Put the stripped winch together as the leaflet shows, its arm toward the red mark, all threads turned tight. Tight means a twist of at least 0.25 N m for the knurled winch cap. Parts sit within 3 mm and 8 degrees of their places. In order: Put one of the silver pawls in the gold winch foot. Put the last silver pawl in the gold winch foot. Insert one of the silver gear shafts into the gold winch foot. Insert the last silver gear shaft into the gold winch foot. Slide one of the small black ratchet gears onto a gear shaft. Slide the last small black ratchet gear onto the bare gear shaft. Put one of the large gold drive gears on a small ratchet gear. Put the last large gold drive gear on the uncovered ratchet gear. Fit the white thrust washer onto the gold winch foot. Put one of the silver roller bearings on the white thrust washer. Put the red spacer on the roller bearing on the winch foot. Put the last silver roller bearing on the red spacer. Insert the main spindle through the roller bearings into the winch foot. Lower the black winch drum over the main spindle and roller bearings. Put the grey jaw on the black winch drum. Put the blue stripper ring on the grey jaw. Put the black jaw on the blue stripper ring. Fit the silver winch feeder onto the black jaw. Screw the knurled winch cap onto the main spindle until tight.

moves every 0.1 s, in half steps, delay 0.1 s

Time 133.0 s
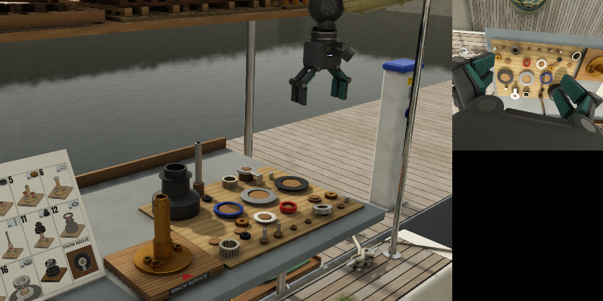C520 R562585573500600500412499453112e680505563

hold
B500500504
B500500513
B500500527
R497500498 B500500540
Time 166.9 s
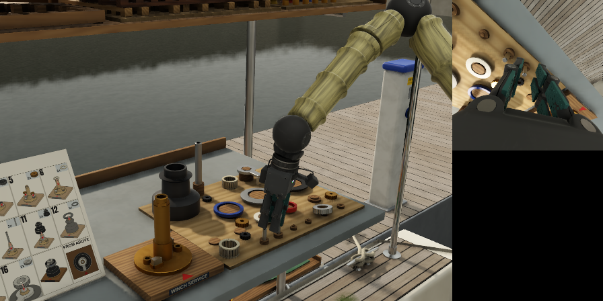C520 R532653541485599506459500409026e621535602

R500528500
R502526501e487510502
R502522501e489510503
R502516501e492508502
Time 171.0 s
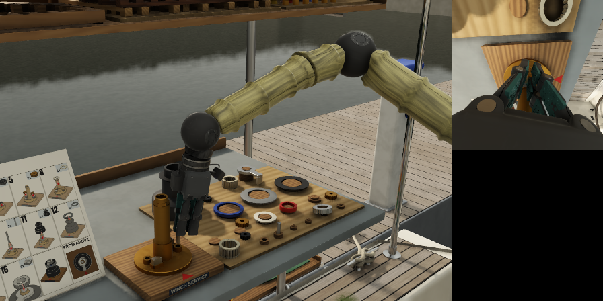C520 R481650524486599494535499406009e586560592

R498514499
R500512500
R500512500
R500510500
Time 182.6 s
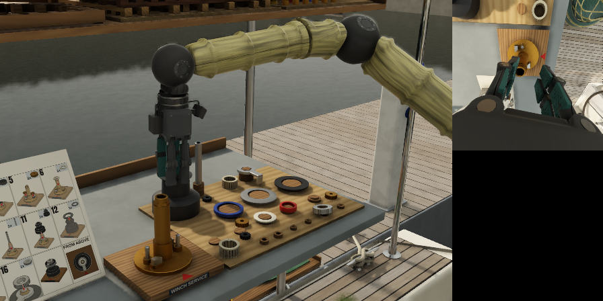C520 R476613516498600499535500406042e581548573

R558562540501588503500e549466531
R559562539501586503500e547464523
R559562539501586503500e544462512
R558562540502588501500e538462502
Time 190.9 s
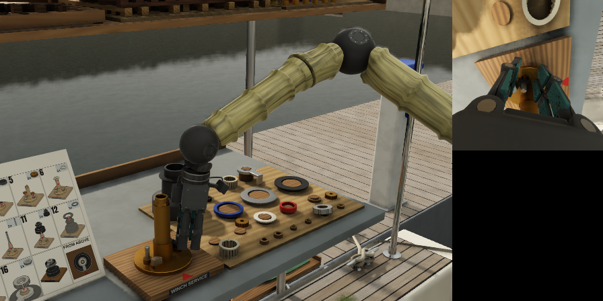C520 R482656524489599498515500401034e583557586

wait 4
R499500497
hold
hold
hold
R500486500
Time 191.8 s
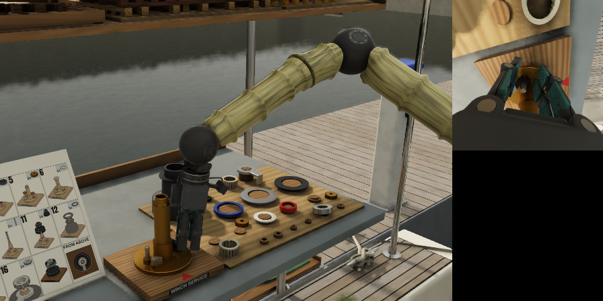C520 R482656523489599498515500401034e583557586

R500470500
R501458505
R503454511e517484507
R505454524500502500500e521486515
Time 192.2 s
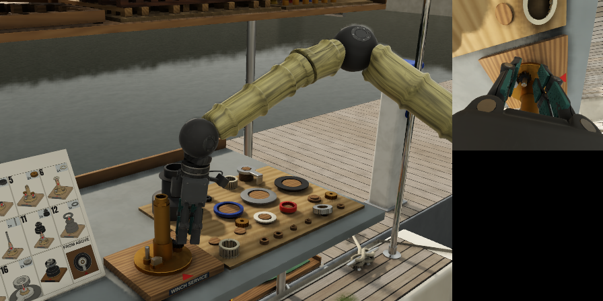C520 R482651524489599498515500401034e584554586

R507460539500504500500e526488522
R514474568501506498500e534492536
R516488595501510498500e541500549
R520500616501512498500e547506558
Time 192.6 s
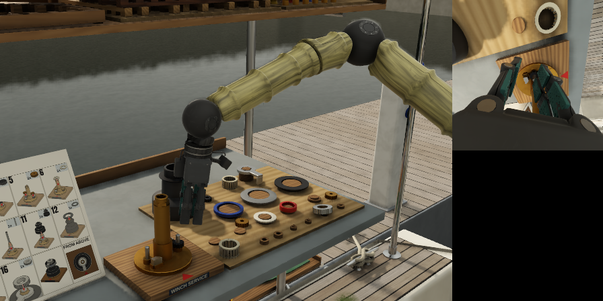C520 R484643533489599499512500401034e590552591

R524508625501512498500e551510560
R525510628501512498500e552512558
R522508629501512498500e551514555
R523510631501512498500e550516552
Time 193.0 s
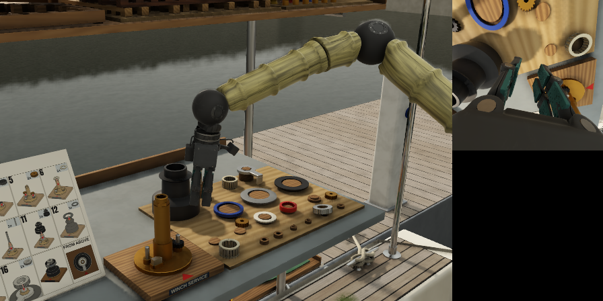C520 R489644559490599500503500400034e601554604

R525510628501512498500e548518549
R524512625501510498500e546520545
R520514616501510498500e540520539
R517528593501510498500e526522531
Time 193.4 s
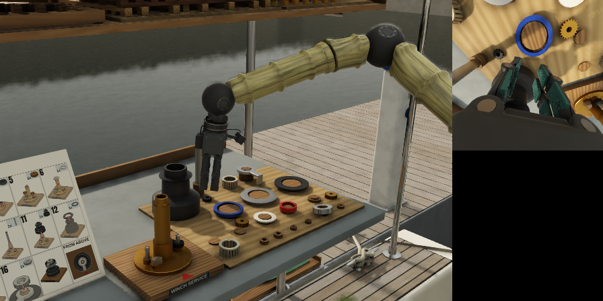C520 R494646587491600500495500400034e612558615

R513540565e515524522
R507550536500504500500e503524515
R502550517e495522509
R500536504e494514503
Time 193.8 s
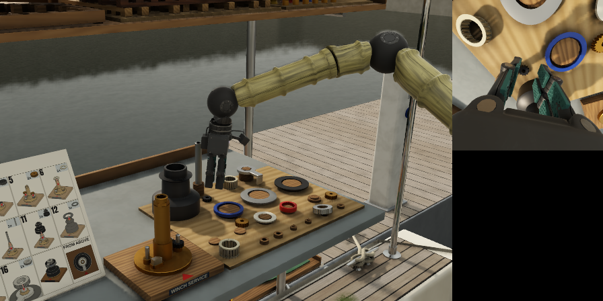C520 R497655603491600500490499401034e616563621

R500522500e495508501
R501510498e497504501
Re498500499
R499500497
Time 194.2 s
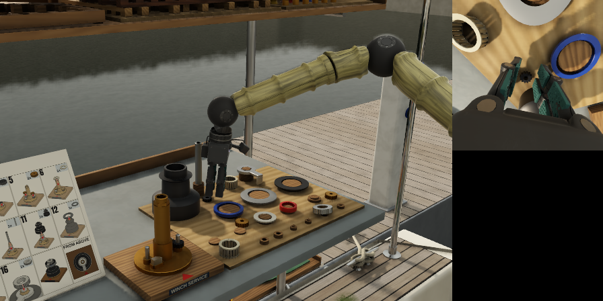C520 R497660604491600501489500401034e615566621

R498498496
R499500497
R499512497
R498522496
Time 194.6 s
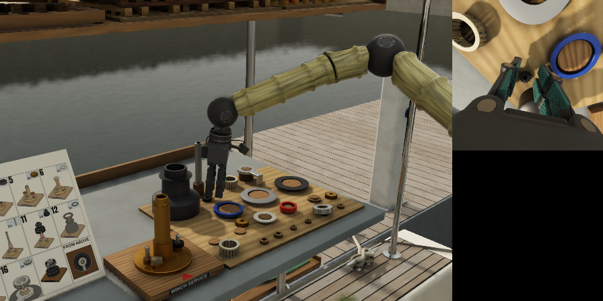C520 R497660603491600501490500401034e615565621

R498524496
R498518499e498510503
R502510501e500508504
Re501504503
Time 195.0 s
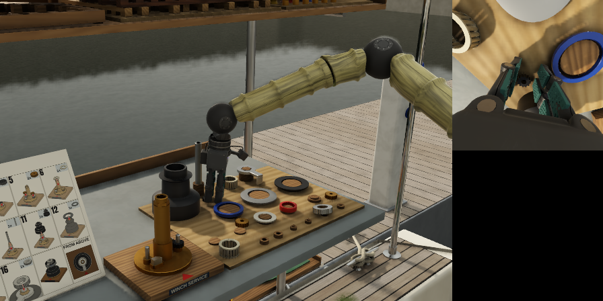C520 R496665603491600501490500401034e613567621

hold
R501500498503500499488
hold
R500498500500500500500
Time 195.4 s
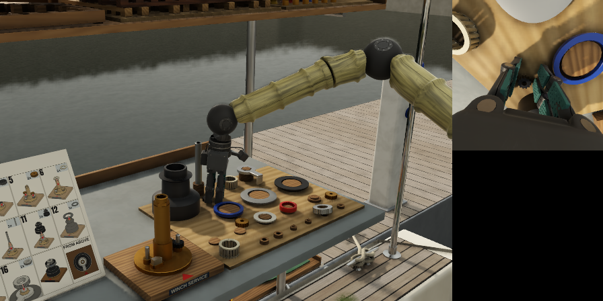C520 R497666603491600501489500401030e613567621

hold
hold
R501500498500500500494
hold
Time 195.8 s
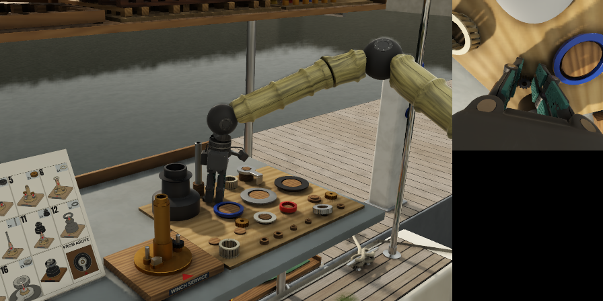C520 R497666603491600501489500401027e613567621

hold
hold
R498484499
R498466499
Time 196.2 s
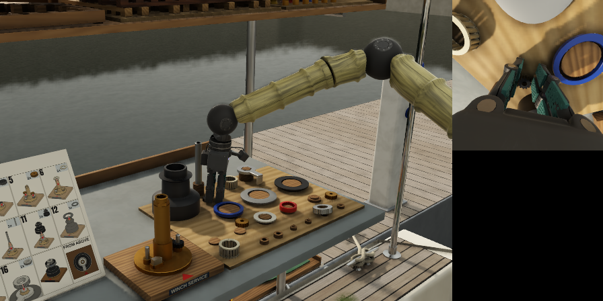C520 R497665603492600501489500401027e613567621

R501438498e514478496
R502416497500498500500e518472497
R502410489500492500500e516468493
R501418478500484500500e512470491
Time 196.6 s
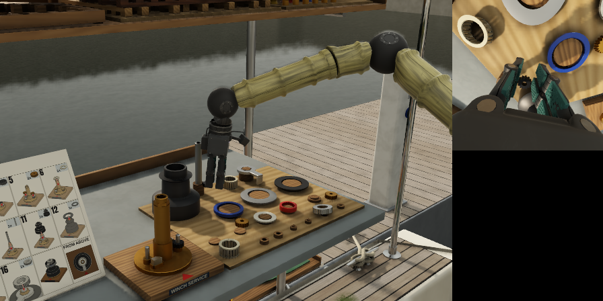C520 R497651603491600501491500400027e616563620

R505440456501466498500e508482493
R507456437500450500500e503490495
R505468420500434500500e496498495
R501470406500422500500e485504494
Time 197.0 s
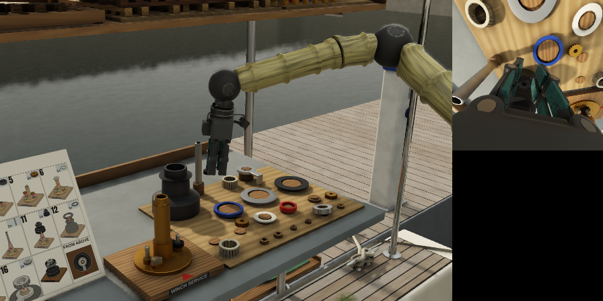C520 R498639593491600499520501402027e618558619

R490472402500414500500e470508487
R476470405498412499500e458512480
R463468412498412499500e444516472
R455470418497412501500e437518466
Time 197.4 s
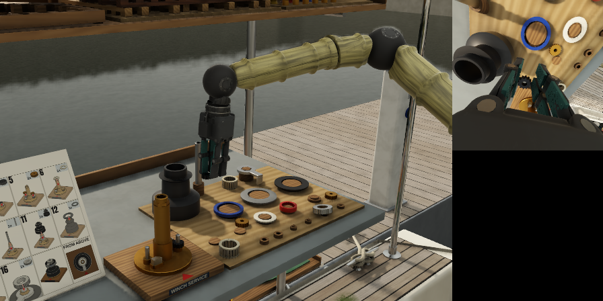C520 R495632572494600494575500434027e612559616

R450470418497412501500e431520460
R450470418499412502500e428520453
R449468420500410500500e427520446
R449468420500410500500e427518439
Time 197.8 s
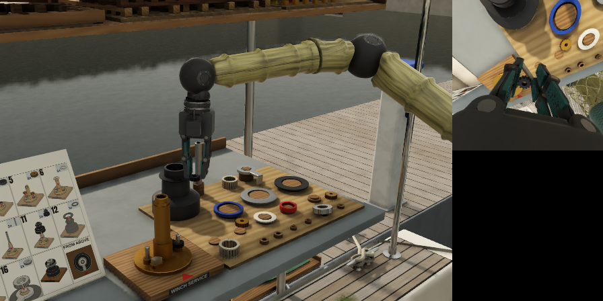C520 R484626554499600490600500494027e597563607

R449470417499412502500e426516432
R449470420499412502500e429516427
R449470420500412500500e430516418
R448470419500412500500e432512410
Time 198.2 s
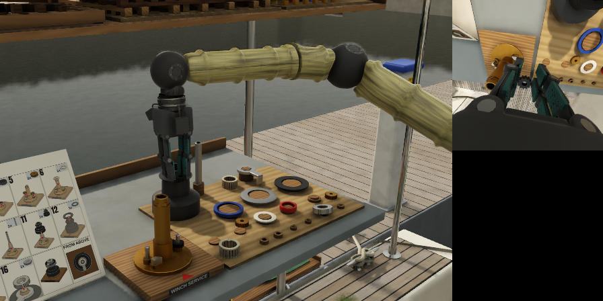C520 R473619537506599491582500557027e581567592

R449470420500412500500e435512405
R451470421500412500500e441510399
R454470424500414500500e448506394
R455476430500420500500e455508395
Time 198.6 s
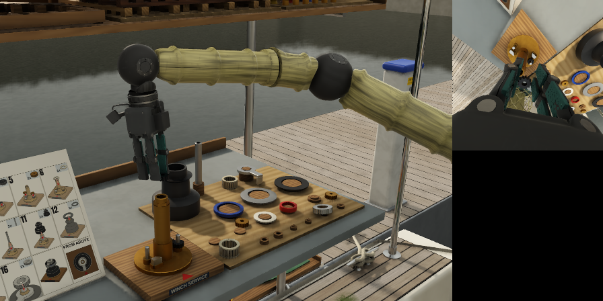C520 R462612520511599496529500596027e567570571

R462488441500436500500e465512413
R472506453499450502500e474514437
R482534471499466502500e485520470
R490560485502482501500e489528498
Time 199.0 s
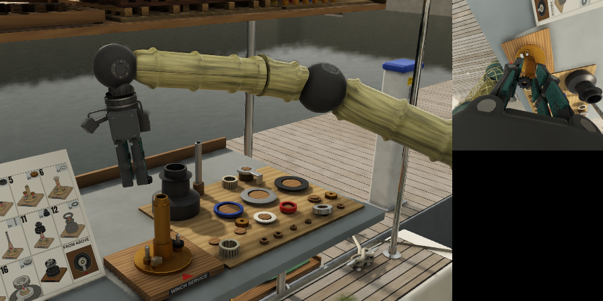C520 R455611508511599501485501599027e559573552

R496578495500492500500e492536518
R498588499e494542526
R500592500
R500588500
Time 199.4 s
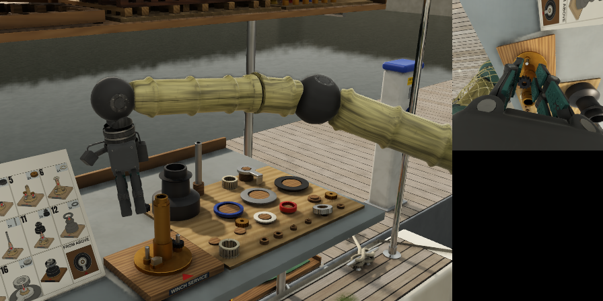C520 R454629507511599502479500598027e557580554

R502574501
R502558501
R500536500e498520508
R500522500e499516506
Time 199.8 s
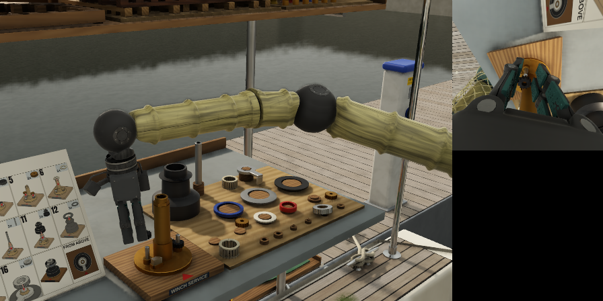C520 R454644507511599502479501598027e556587557

R500510500e501510505
hold
hold
hold
R504510500
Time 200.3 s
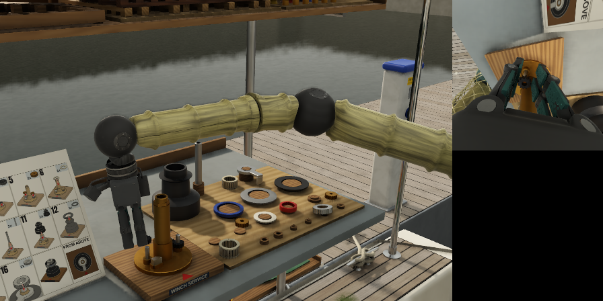C520 R454646507511599502479501598027e556589558

R506520501
R505522503
R502520501
R500526500
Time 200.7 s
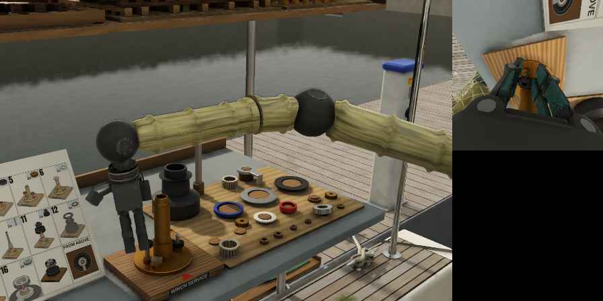C520 R454649507511599502479501598027e556590560

R501532498
R500528500
R500518500
R501508498
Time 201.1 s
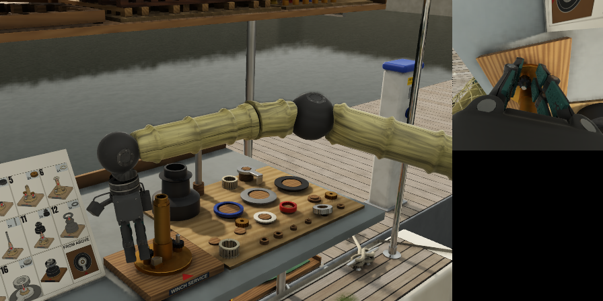C520 R454655508511599502479501598027e555592560

hold
hold
hold
R500500500500502500510
R500500500500502500507
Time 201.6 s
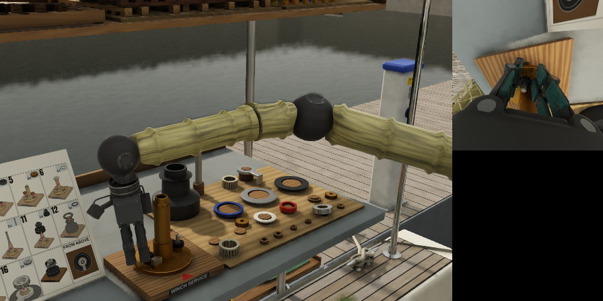C520 R455656507511599502479501598027e555593560

R500500500500500500500
hold
hold
hold
R500484500e500500500
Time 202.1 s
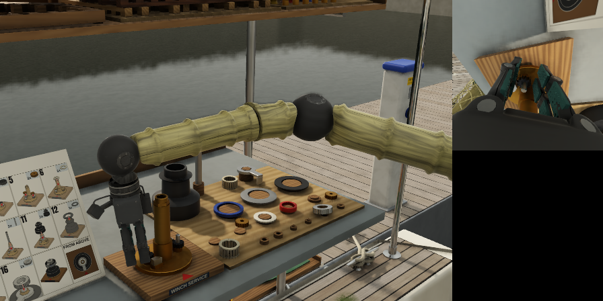C520 R455656507511599502480501598034e555593560

R500466500
R501436498
R501410498
R500396500e508456486
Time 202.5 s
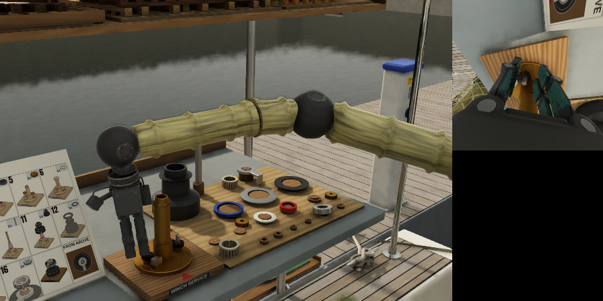C520 R454649507511599502480501598034e556590560

R502394504e506456485
R508398514500504500500e512454495
R519404527500512500518
R532426553500520500500
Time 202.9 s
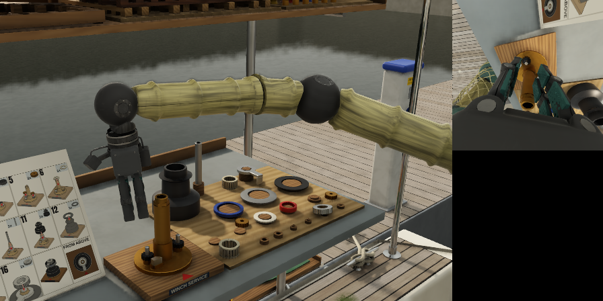C520 R455627508511599501481501598034e558580557

R544450576500528500500
R558478596500536500500e554480606
R569496607500542500500e568488623
R581512607500544500500e579492627
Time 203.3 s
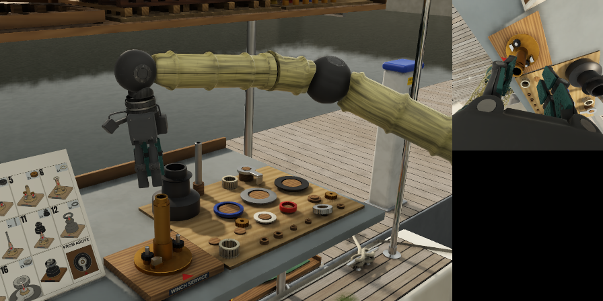C520 R464615523510599500501500600052e567571573

R591520602498546499500e587494625
R600528591498546499500e593500619
R603534585500546500500e600502611
R607538578501544498500e603504601
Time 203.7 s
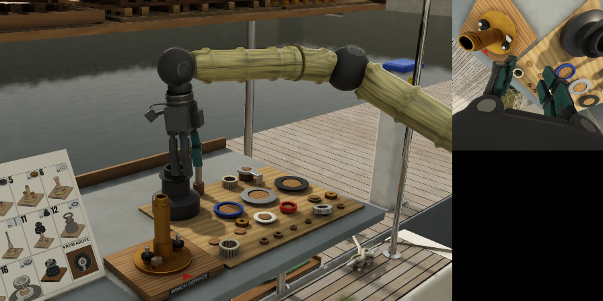C520 R483619545509600496534501594052e586570600

R609538575501544498500e606504592
R610540573501544498500e610508585
R609540575498546499500e613514580
R607540574498546499500e617516573
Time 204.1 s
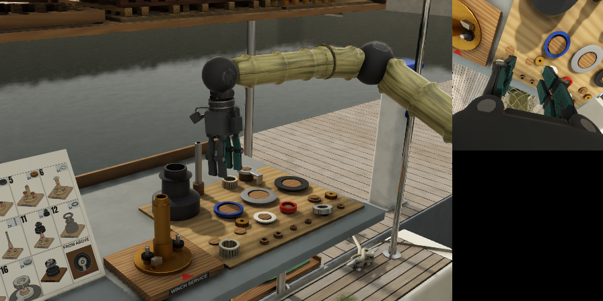C520 R506627562507600494563500578052e609571620

R607540574501544498500e620518565
R607540574501544498500e621522559
R609540575501544498500e626530555
R609540575501544498500e628532547
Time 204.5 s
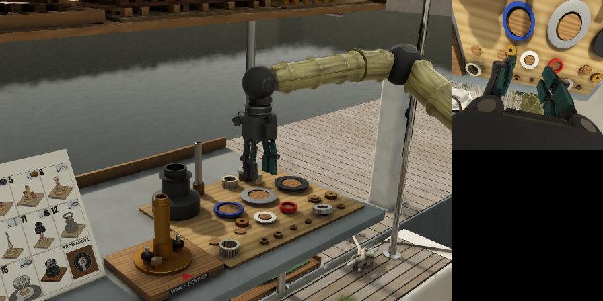C520 R530635578504600492585501552052e636575635

R607540574501546498500e630536539
R608538572501546498500e631542532
R608538572501544498500e633550526
R607540574501544498500
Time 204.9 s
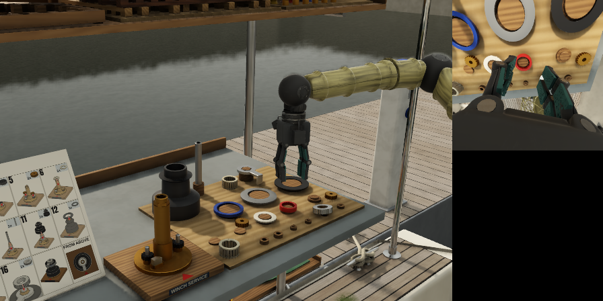C520 R553644594501600491598501521052e664583644

R606540573501544498500
R598536566501540498500
R584530558501534498500
R559528541501524498500
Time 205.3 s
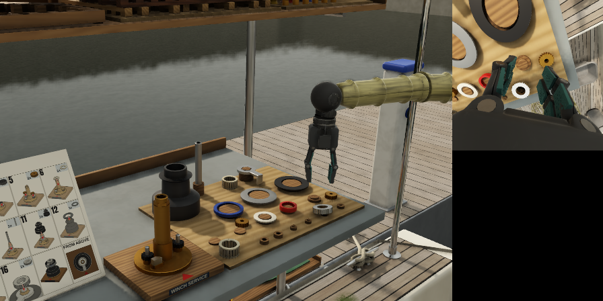C520 R576652609498600491599501489052e693595646

R538528527501516498500
R518526513501508498500
R507520504
R501510498
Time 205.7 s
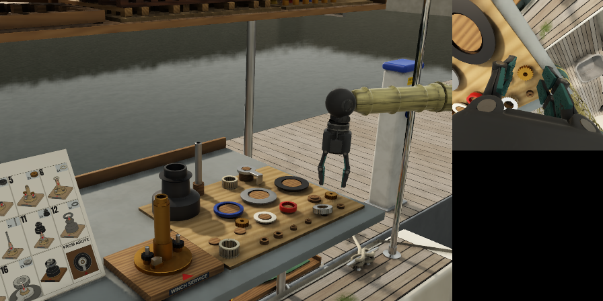C520 R585658616497600491597500475052e704602645

hold
R498500499
hold
R498500499
